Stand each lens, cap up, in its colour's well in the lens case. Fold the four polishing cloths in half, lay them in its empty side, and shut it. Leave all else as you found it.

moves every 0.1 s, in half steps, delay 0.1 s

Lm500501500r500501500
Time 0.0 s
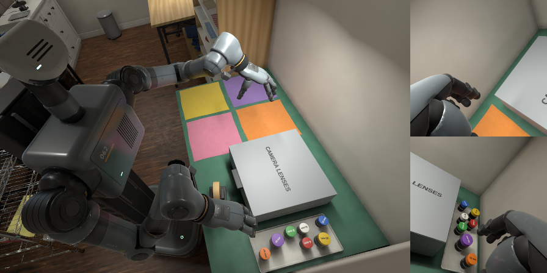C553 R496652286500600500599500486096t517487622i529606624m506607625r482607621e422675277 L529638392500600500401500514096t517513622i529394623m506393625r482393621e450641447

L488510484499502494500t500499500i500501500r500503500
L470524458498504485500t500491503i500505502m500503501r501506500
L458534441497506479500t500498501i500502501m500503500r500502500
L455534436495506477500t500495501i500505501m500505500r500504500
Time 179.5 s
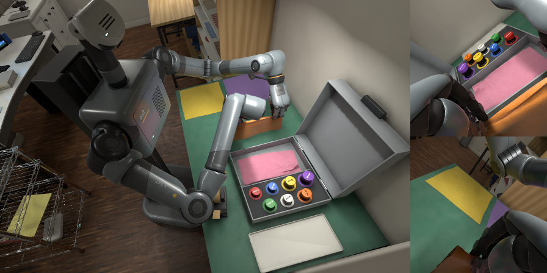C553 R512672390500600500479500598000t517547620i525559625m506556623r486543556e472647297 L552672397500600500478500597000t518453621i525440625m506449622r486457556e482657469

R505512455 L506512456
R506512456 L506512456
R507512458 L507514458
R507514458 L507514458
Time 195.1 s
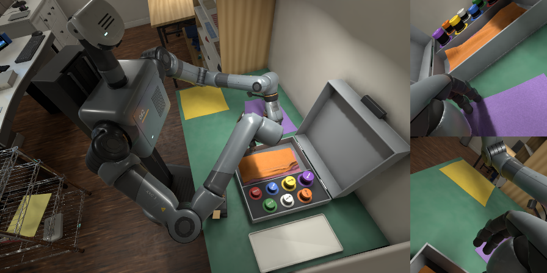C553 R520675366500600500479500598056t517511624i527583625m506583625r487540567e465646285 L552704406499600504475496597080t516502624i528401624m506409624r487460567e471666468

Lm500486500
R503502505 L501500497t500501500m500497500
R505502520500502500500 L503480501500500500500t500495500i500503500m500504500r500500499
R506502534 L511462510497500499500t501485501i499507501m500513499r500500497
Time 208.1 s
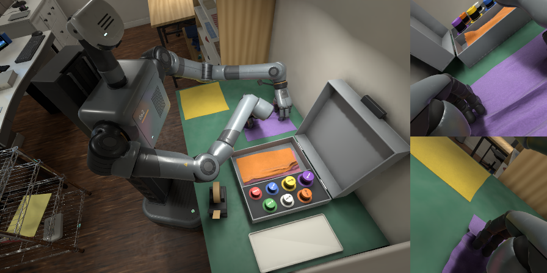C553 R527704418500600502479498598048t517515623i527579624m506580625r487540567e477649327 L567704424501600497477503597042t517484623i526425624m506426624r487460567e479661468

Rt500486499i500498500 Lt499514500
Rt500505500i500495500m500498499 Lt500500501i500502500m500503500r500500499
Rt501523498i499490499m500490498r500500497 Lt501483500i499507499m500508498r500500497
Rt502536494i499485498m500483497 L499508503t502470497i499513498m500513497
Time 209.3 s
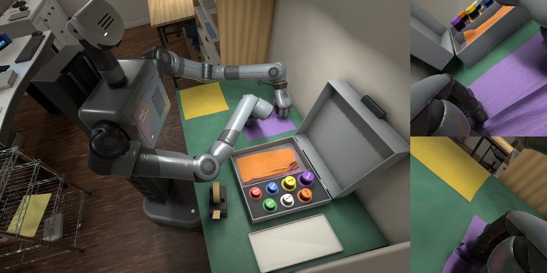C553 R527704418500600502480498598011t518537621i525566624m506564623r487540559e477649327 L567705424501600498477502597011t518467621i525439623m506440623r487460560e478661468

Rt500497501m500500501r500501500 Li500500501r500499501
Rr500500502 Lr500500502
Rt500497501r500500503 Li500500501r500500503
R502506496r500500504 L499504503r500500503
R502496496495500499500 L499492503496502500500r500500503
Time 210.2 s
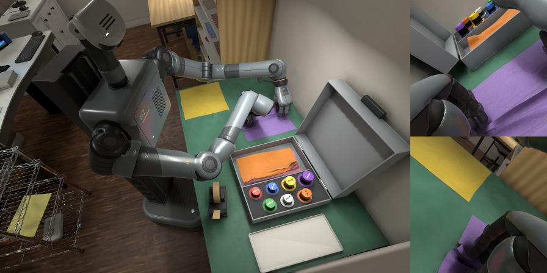C553 R527701418500600496480504598018t517530624i525565625m506564624r487541564e479647329 L567701425501600494478506597017t517473623i525439625m506440625r487459564e478660470

R495486526486500497500t500498500i500501500m500502500e514464527 L499484517489502497500t500498500i500497500m500497500r500500502
R496492521492500498500t500493500i501506500m500507500e512470523 L499492514492502498500t500504500i501493500m500493500
R496500516495500499500t500498500i500501500m500502500e507478519 L498502513495502499500t500501500i500498500m500498500
R496504516496500498500t500493500i501507500m500507500e504484519 L500504512495500499500t500507500i501493500m500492500
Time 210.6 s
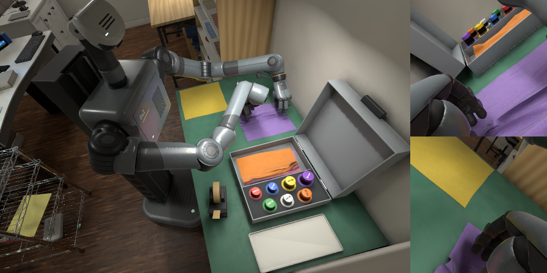C553 R526698423502599487480513597029t517524624i526570625m506570624r487540566e481640335 L567697428503599487479514597026t517475623i525432625m506432625r487460566e477660471

R496506516497500499500t500489500i501511500m500510500e502486520 L500506512t500511500i501489500m500489500
R499512510497500499500t500484500i501516500m500515500e501490513 L500514507t500516500i501484500m500484500
R499520503t500483500i502517500m500517500e501494506 L499522503498500501500t500518500i502482500m500483500
R500516500i501511500m500512500e501494502 L500520500t500514500m500487500
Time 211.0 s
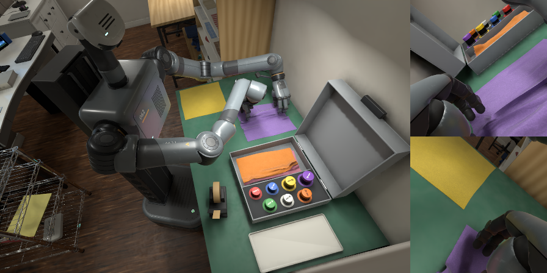C553 R525699426503599484480516597052t517513624i527582625m506581624r487540567e482637339 L567699431504599484480517596049t517485624i527420625m506420625r487460566e476661472

R501510497t500493500e503492501 L502510499
R500508500e503492501 L499506498
R500508500e501496502 L497508499
Re500496500 L500506500
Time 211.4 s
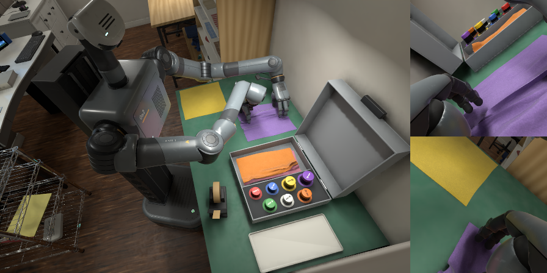C553 R525702426503599484480516597075t517501624i528592625m506593624r487540567e483635339 L567702431503598483479518596075t517499624i528408625m506407625r487460566e476661471

Ri500501500 L501506502500500500500
hold
hold
R499506505i500502500 L498506508
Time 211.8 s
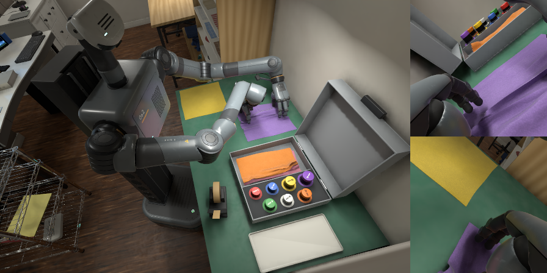C553 R525702426503599485480515597076t517500624i528592625m506592624r487540567e483634339 L567702431504599483480517596075t517499624i528408625m506407625r487460566e476661471

R497506511e501490513 L496506516
R496506516m500502501e501486518 L496506521t501502500
R497506518e499488522 L496506524t501505500
R496508521i501507499e497490523 L497506525
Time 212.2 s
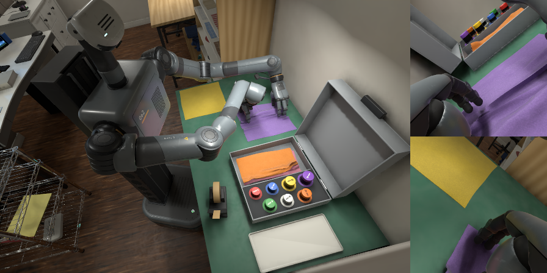C553 R525702428503599485480516597073t517500624i527589625m506591625r487540567e483633341 L566702433504598483480517596071t517495624i528408625m506407625r487460566e476661472

R495508522i501507499m500504500e497490523 L495506526t500507500
R495508522i501509498m500506500e496492524 L495506526t500507499
R495508522i501510498e496490524 L495506526t500507499
R495508522m500507500e495490526 L495506526t500507499
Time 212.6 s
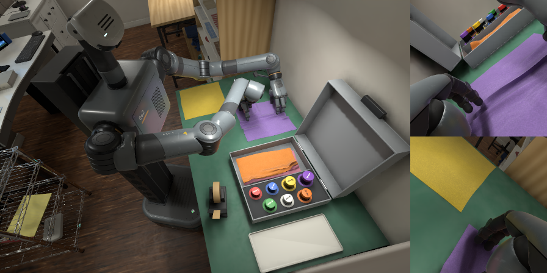C553 R524702431503599485480516597073t517500624i527589625m506590625r487540567e483630345 L566702437504598483480517596073t517497624i528408625m506407625r487460566e475660473

R494506520i501509499m500508500e496492524 L497506525t500507499
R494506520m500509500e494492520 L496506524
R494508518e495494522 L496508521t499506498
R496508512m500508501 L498508515
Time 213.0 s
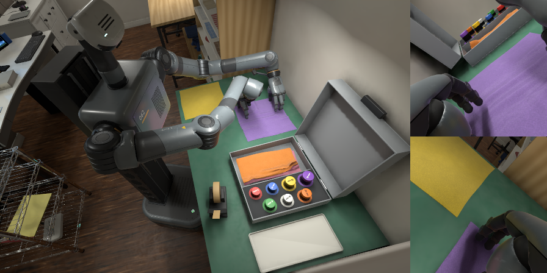C553 R524702435503599485480516597076t517500624i528594624m506592624r487540567e482628349 L565702442504598483480517596075t517499624i528408625m506407625r487460566e473660475

hold
Ri500505500 Lt500507499
Ri500503500m500508500
R498506504t500501500i500498501m500504501 L500504504t500503500i500499500
R498494504t500504500i500496500m500498500 L500492504t500502500i500501500m500501500
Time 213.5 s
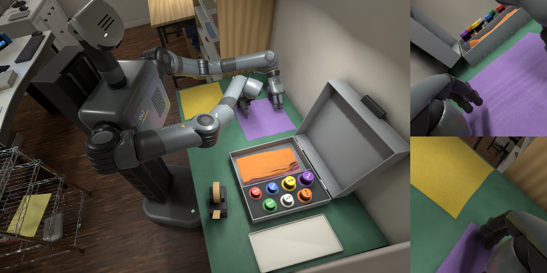C553 R523702436503599485480515597078t517500624i528597624m506592625r487540567e482627350 L564702443504598483480517596076t517499623i528408625m506407625r487460566e473660475

R499484498t500501500i500497500m500498500 L502482499500500500500t500498500m500503500
R503482482504500502500t500504500i500495500m500496500 L504480484505500501500t500494501i500504500m500504500
R506486464511500503500t500504500i499494500m500495500 L504484467511500503500t500493501m500505500
R510492454514500503500m500495500 L505490457513500502500t500494501i500504500m500505500
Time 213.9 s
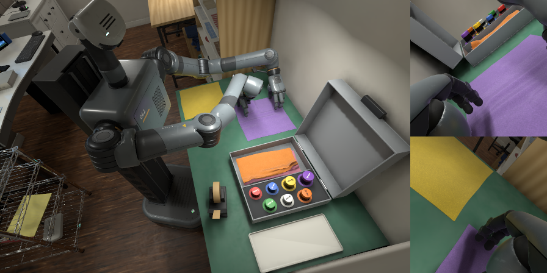C553 R523700435503599486480515597073t517502624i528593625m506591625r487540567e484626347 L565700442503599485479516597073t517499623i528409625m506410625r487460566e473659476

R509494457514500503500t500504500i499495500m500495500 L507492458513500502500t500496500i500503500m500505500
R507500465511500503500t500504500i499495500m500496500 L506498468511500503500i500504500m500504500
R506504471508500502500t500504500i499494500m500495500e502504461 L503502475508500502500t500498500i500504500m500505500
R505504474508500502500t500504500 L500506477505500501500t500497500i500504500
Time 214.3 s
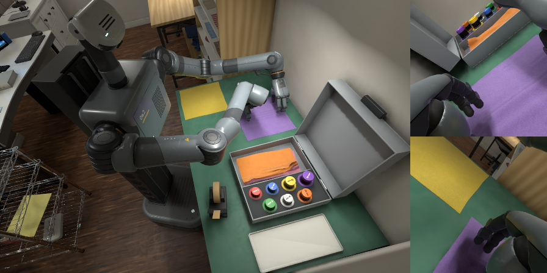C553 R526698426501600496480505598062t517507624i527586625m506585625r487540567e486628333 L566698434501600494479506598062t517493624i527413625m506415625r487460566e477659473

R506506475508500502500t500504500i500497500 L501508478505500501500i500504500
R503516486t500506500i500497500m500497499r500500499 L502516485t500497500
R500524496t500501500i500499500m500499500r500501500 L501524495t500497500
R500522500t500504500i500497500m500498500 L498522501t500496499i500502499m500503499
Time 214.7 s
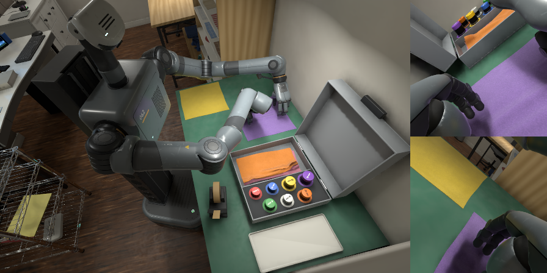C553 R527700421500600501480499598052t517512624i527581625m506581625r487540566e486630327 L566700429500600498479502598055t517490624i527418625m506419625r487460566e478659471

R501514502t500499500i500501500m500501500r500500501 L498514501t500499500i500501500m500500499
R500510500 L500510500t500496500i500503500m500502500
R499510498i500501500 L500508500t499500500i500499500m500498500
L500506500
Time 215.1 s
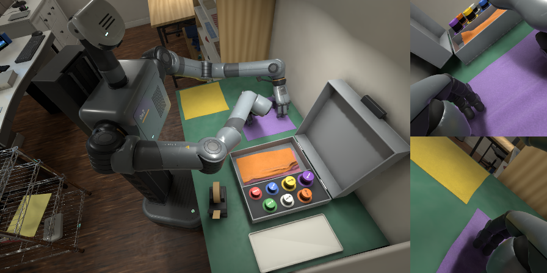C553 R527704422500600501480499598050t517514624i527581625m506580624r487540567e485632329 L566704430500600498479502598051t517487624i527420625m506420624r487460566e478660471

Rt500498500
R501508497501500502500
Rt500498500
hold
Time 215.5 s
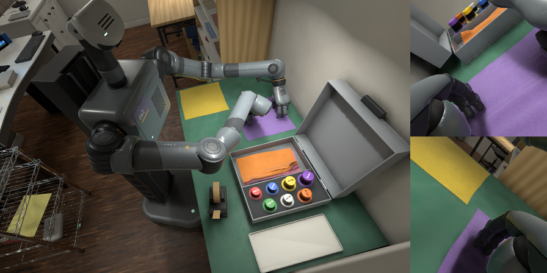C553 R526704422500600501480499598051t516514623i527581625m506581624r487540567e485632329 L566704430501600499479502598052t517487624i527419624m506419624r487460566e478660471

Rt501497500
R502510499t501500500i500498500m500498500 L502508499t500498500i500502500m500502500
Rt501504500r500500499 Lt500494500i500503500
Rt501511499i500495499m500496499r500500497 L501508502t501486499i499507500m500506500r500500498
Rt502521497i499490499m500491498 Lt502474496i499511499m500511498r500500497
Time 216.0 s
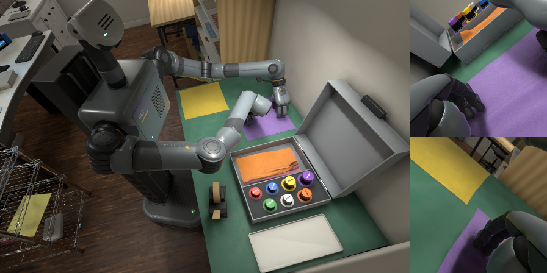C553 R526704422500600501480499598050t516513623i527580625m506579624r487540567e485632329 L566704430501600499479501598050t517487624i527421624m506420624r487460566e478660470

Rt503531493i499485498m500487497r500500497 Lt503466491i499515497m500515496
Rt503533492i499486498m500487497r500500497 Lt503469491i499515497m500514496r500500497
Rt502524493i499488498m500490498r500500497 Lt501487497m500508499r500500497
Rt500505500m500494500r500500497 Lt499503503i500505500m500502501
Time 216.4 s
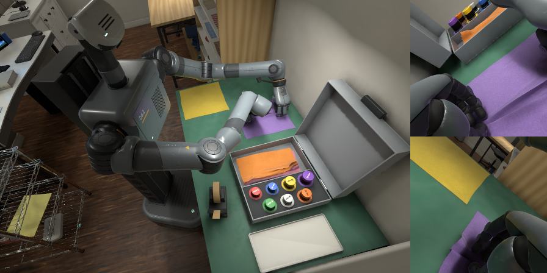C553 R526704422500600501480498598008t519543617i526569623m506566621r487540563e485633329 L566705429500600498479502598003t520454616i525434622m506436620r487460563e478660470

R501506495500500500500t499496503i499493499m500498501 Lt498509505i500501501m500499502r500500498
Rt499490504i500498500m500502502r500500501 L500504500500500500500t498511504i500498501m500497502r500500501
Rt498485505i500502502m500505503r500500504 Lt499513503i500496501m500496502r500500504
R502506496500500500500t498483505i500504502m500506503r500500506 Lt499514503i500494502m500495502r500500506
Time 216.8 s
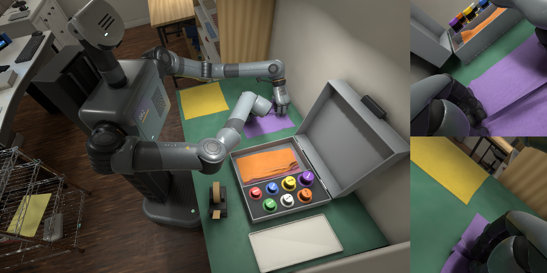C553 R526704422499600502480498598007t518540619i525565623m506563622r487540561e485633329 L566705430501600498479502598010t518463621i525437623m506436623r487460561e478660470

Ri500505502m500505502 L500504500500500500500t499513503m500495502
Rt499489502 L500506500t499513503i500494502
Rt499488502i500505501m500503501 Lt499511502
Rt499487502i500505501 Lt499511502i500496501
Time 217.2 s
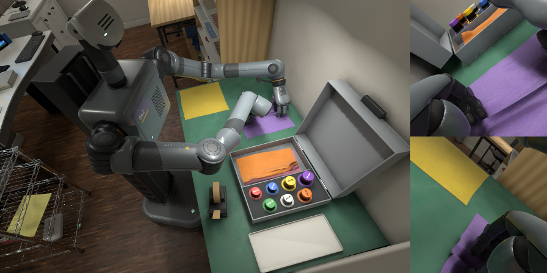C553 R526704422500600503480497598018t517533622i525567624m506568624r487540566e485633329 L566704429501600497479503598022t517470623i525432624m506431625r487460566e478660470

Rt499487502 Lt499512501
Rt499487502i500504500m500502500
Rt500487502 Lt499512501m500501500
Rt500487502 Li500498500
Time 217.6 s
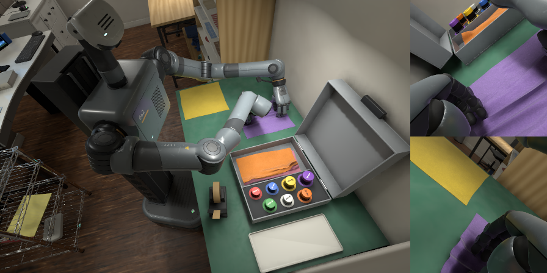C553 R526704422500600503480497598026t517528623i526571625m506570625r487540567e485633329 L566704429501600498479503598028t517475623i526430625m506430625r487460567e478660470

R503510493t500486501i500499500m500499500
Ri500498500m500499500
Rt500486501
Rt500489501
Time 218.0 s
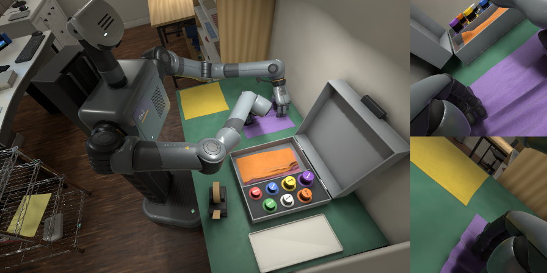C553 R526704422500600502479498598029t517525623i526570625m506569625r487540567e485633329 L566704429501600498479503598029t517476623i526429625m506431625r487460567e478660470

Rt500501500i500498499m500498499 Lt499508502i500500499
Rt500507499i500496499m500496499r500500497
Rt501512498i500494499m500494498 Lt500506502i500502500m500502500
Rt501518495i499492498m500492497r500500497 Lt500499499i500501500
Rt502522493i499489497m500490496r500500497 L501512506498500501500t501487497i500506499m500507498r500500498
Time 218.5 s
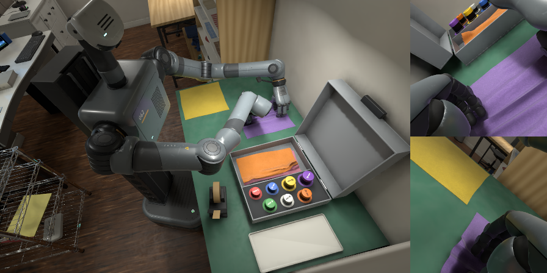C553 R526704421500600502480498598021t517529622i525567624m506566624r487540564e485633328 L566704429501600498479502598030t517477624i526430624m506432625r487460567e478660470

Rt502521493i499490497m500491497r500500497 Lt502476493i499511498m500511496r500500497
R502506499i499491498m500493498 Lt503469489i499515496m500514494
R502506496503500501500m500495499r500500497 L500508496t503471488i499513496m500512495r500500497
Rt501505499i499493499m500496500 L499506498497500499500t502483493i499511497m500509497r500500497
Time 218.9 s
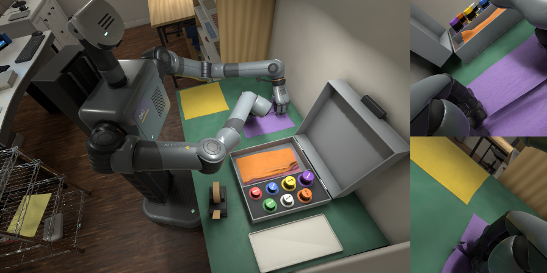C553 R526704422500600502479498598000t518547617i525559622m506556620r487540561e485633329 L566705430501600497479503598001t518458619i525439623m506443621r487460564e478660470

Rr500501497 Lt501487495i499510497m500507498
Ri499492498m500497500 Lt501486494i499511497m500507498r500500497
R502508496500500500500t501505499i499492498m500497500r500501498 L500506500i499512496m500508497
Rt501506498r500501499 L500506500498500501500t502485493i499513496m500509497r500500497
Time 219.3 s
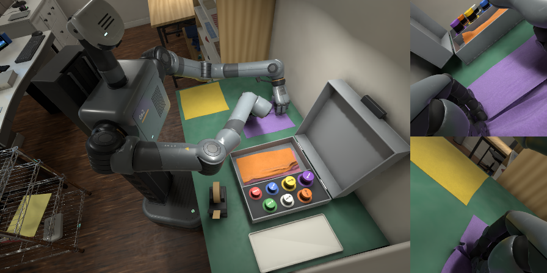C553 R526704422499600504479496598000t518548618i525558623m506553621r487541558e485634328 L566705430502600496479504598000t519453618i525440623m506446621r487460561e477660471

R502508496500500500500t501509496i499490497m500495498r500501499 Li499514496m500509496r500499498
Rt501509496m500495498r500501499 L500508500t502485494i499513496r500499498
R502508496500500500500t501507497i499491497m500496499 Lt501486495m500507497
Rt501506498m500498500 Lt501488495i499511496r500499499
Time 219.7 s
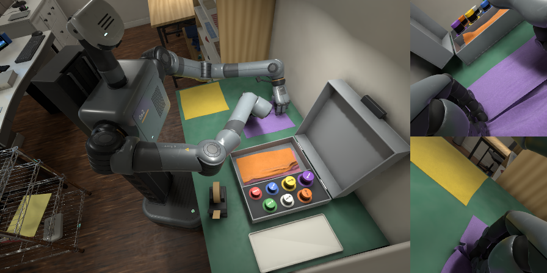C553 R526704422499600505479495598000t518548619i524558624m506551621r487542557e484634328 L566704430501600495479505598000t518454619i525441624m506448622r487459558e477660471

Rt501505499i499492498m500499500 Lt501491497i499510497m500505499
Rt501503499i499493498 Lt500494498i499509498m500504499r500499499
R502508496498500501500 Lm500503499
Rt502513494i499488496m500495498r500500501 L500508500t502484493i499514495m500508496r500499500
R502506496t503520490i499484494m500492496 L500506500t503478489i499517493m500511494
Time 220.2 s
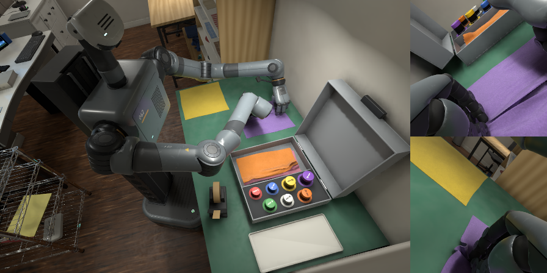C553 R526704422499600505480495598000t518547620i524557624m506550621r486543556e484634328 L566704430502600495479505598000t518454620i525441625m506449623r486458557e477660471

R502500496 L500500500t503478488
R501492497i499484493m500491495 L500492500t503478488i499518493m500511494
R501480497497500499500t503518490r500500499 L500482500t503477488
R500468500497500499500 L500470500503500501500
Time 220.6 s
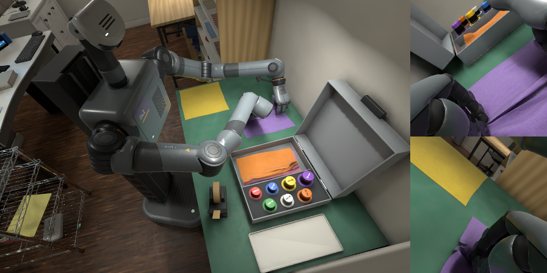C553 R527703422499600505480495598000t518550619i524555624m506549621r486543557e485634327 L566704429501600495479505598000t518453620i525441625m506452621r486457557e477660471

R498464501495500499500e508470498 L500464500504500500500i499516493
R498466501e508468498 L499464498504500500500
R498460497497500499500e506476491 L497460495i499518493m500503499
R492452491e505474478 L494452490503500501500m500503499r500500499
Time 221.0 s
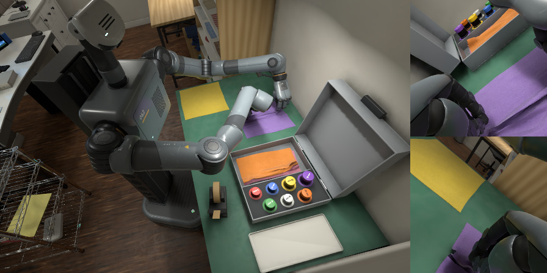C553 R527696422500600502480498598000t517550619i524556624m506549621r486543556e486628326 L566697429501600498479502598000t518448619i524443625m506458618r486457557e478658472

R492450486 L490448487
R490448487498500501500 L489448486t503482490
R490450487t502513493i499487495m500494497r500501499 L491448485501500502500t503483491
R493456488t501506497i499491497m500497499r500501498 L493456488t501490495i499513495m500499501r500499498
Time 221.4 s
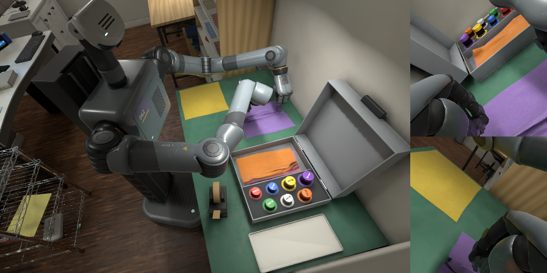C553 R525685419500600501480499598000t517550619i524556624m506549621r486543556e487622321 L565685427501600499479501598000t518449619i524443625m506458618r486457556e479656474

R496476493t500498500i500495499m500501501r500501498 L497476495t500498498i499509497m500496503
Rt499491502i500499500m500504503r500501498 L499494498t499505501i500504499m500493505r500499498
Rt498490502i500499500m500505503r500500501 Lt498510502i500501500m500491506r500499500
Ri500500501r500499503 Lt498509502r500500501
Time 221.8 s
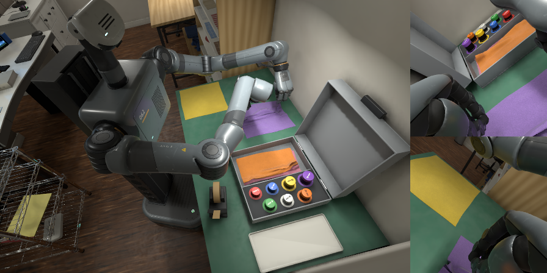C553 R524679417500600500480500598000t518547619i524556625m506550623r486543554e487620318 L563679425500600500479500598000t519451619i524442625m506458619r486457554e480655474

R502508496503500501500t498492502i500501500m500505501r500498505 L502508496503500501500t497510502i500501500m500490505r500501504
R505514492505500501500t499493502i500504500m500505501r500498507 L505514492505500501500t497512502i500498500m500488504r500501506
R507518489505500501500t500492502i501506500m500507501r500498509 L506518491507500500500t498516503i501494501m500486504r500502507
R508520490507500500500r500498507 L506520491507500500500t498511502i500496500r500501505
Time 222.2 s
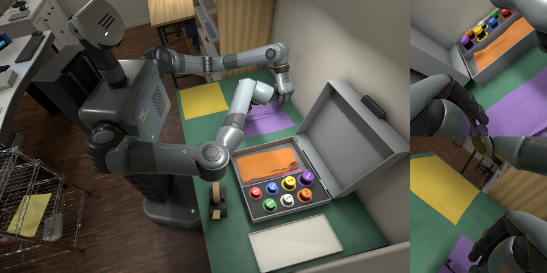C553 R524681417499600502480498598002t516538622i524557625m506556624r487541559e487621318 L564681425500600502479498598000t517458620i524442625m506450624r486457558e481655473

R506520491507500500500t501493501i501506500m500507500r500499505 L506518491505500501500t500510501i501494500m500491500r500501505
R506518491505500501500t501497500i500502499m500503499r500500502 L505518490505500501500t500504501i500498500m500495500r500501504
R505518490505500501500t500494500i501505499m500506499 L505518490507500500500t500506501i501494500m500493500r500501504
R505518490505500501500t500498500i500502500m500502500 L506520491508500502500t500503501i500497500m500496500r500501502
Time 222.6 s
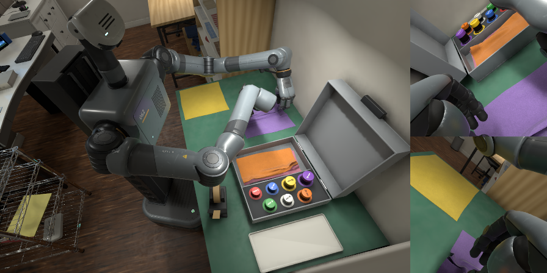C553 R526686415498600507480492598017t517530623i525564625m506563625r487540567e486625316 L566686423499600507479493597018t516471622i525436626m506437625r487459565e482655471

R506520491505500501500t500494501i501506500m500506500 L508518490505500501500t501506500i501494499m500493499
R506520491505500501500t501497501i500503500m500503500 L506518491505500501500t501501500i500498499m500498499
R504522491507500500500t500493501i501507500m500507500 L506520491507500500500t501506500i501494499m500494500
R505524490507500500500t500498500i500501500m500502500 L505524490507500500500t500502501i500498500m500498500
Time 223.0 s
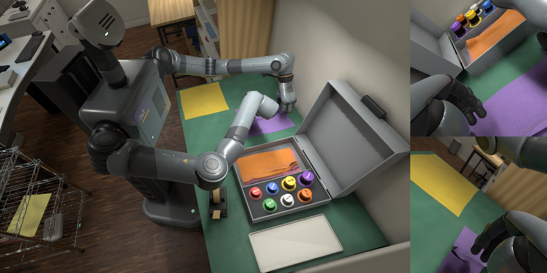C553 R527689413497599511480488597027t517525624i525569625m506568625r487540567e485630314 L567689421497599512479488597028t517476623i526431625m506431624r487460567e484654469

R505526490507500500500t500494500i501506500m500506500 L504526491507500500500t500507501i501493500m500492500
R504524491508500502500t500499500i500501500m500501500 L504526491508500502500t500502500i500498500m500497500
R504526491508500502500t500494500i501506500m500506500 L505524492508500502500t500507500i501493500m500493500
R504526491505500501500t500493500i501506500m500507500e495514499 L504524491505502501500t500506500i501494500m500494500
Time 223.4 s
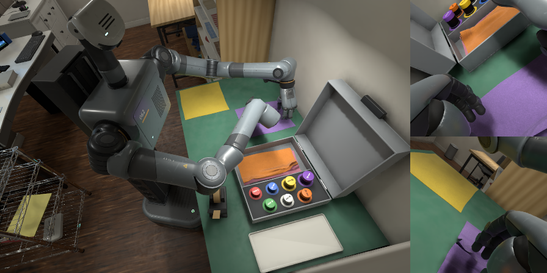C553 R528695411496598517480482596037t517520624i526574625m506573625r487540567e483635313 L568695419496598517479482596039t517481624i526426625m506425624r487460567e486655466

R503526493503500501500 L503526493503500501500m500495500
R502524496 L500526496
R499518498 L499520498
R499512498 L500512500
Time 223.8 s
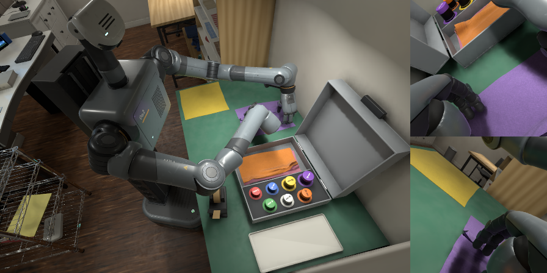C553 R529701410496598520480479596049t517514624i526579625m506580625r487540567e482638313 L569701418495598520480479596050t517486624i527420625m506420625r487460567e487655464

R500508500 L500508500
R500508500 L500508500
hold
hold
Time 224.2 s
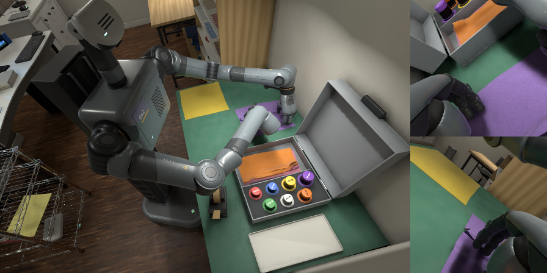C553 R529702410496598520480480596049t517514624i527579625m506580625r487540567e482639314 L569702418496598520480480596050t517486624i527420625m506420625r487460567e487656463

R500508493 L502506492
R502508485 L504506484
R505506481t501497500 L505504478
R505506478 L504504476i500495500
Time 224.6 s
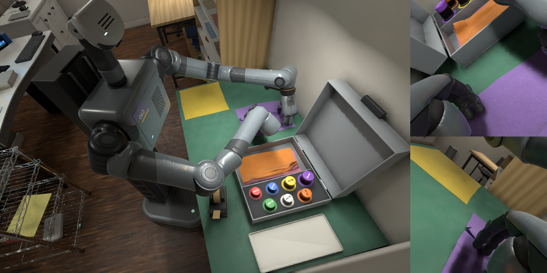C553 R529702409496598520480480596046t516517623i527579625m506580625r487540567e482639313 L569703417496598520479480596047t517486624i526424624m506421624r487460567e487656462

R505506478t501493500 L504504476m500498501
R504504476t500491500 L505504474i501493501m500497501
R506504475t500490500 L505504474i501493501
R507504477t500490500 L504504476i501493501m500496501
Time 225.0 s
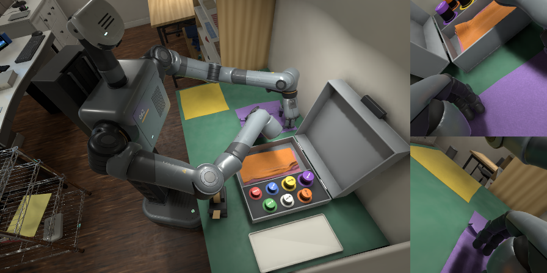C553 R530702404496598520480480596046t517517623i527579625m506580625r487540567e481639310 L570703411496598520479480596048t517487624i526423624m506422624r487460567e489656459

R505506478t500491500 L504504476i501492500
R505506478t499491501 L506504475i501492500
R505506478 L505506478i501492500m500496500
R506506480t499490501 L504506479i501493500
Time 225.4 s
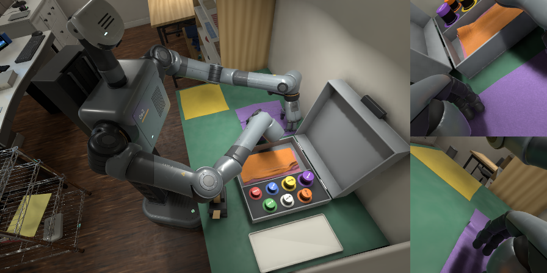C553 R531702400496598520480480596048t517515623i527579625m506580625r487540567e480639308 L571703407496598520480480596049t517487624i526421624m506421625r487460567e490656456

R505506485 L502506485
hold
Rt499490500 Li501492501
hold
R501504495t499495500 L502504496t500499500i500496501m500498501
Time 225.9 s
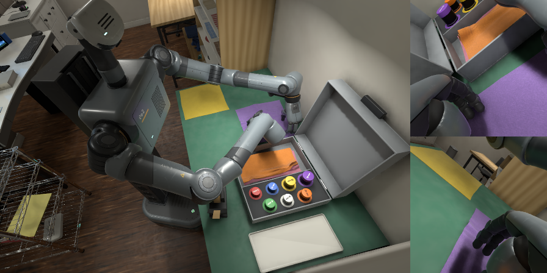C553 R531702399496598520480480596049t517514624i527579625m506580625r487540567e480639307 L571703405496598520480480596050t517487624i526421625m506419624r487460567e491655455

R502494496498500501500t499496500m500499500e501488495 L501494497500500500500i500497500m500501501
R501484502497500499500t499500500i500497500m500497500e508480498 L499484503497500499500t500497500i500502500m500502500
R496482521493500500500t500505500i500496500m500496500 L496482521492502498500t500496500m500505500
R491486536489502497500i500495500m500495500 L492484540486502497500t500495500m500506500
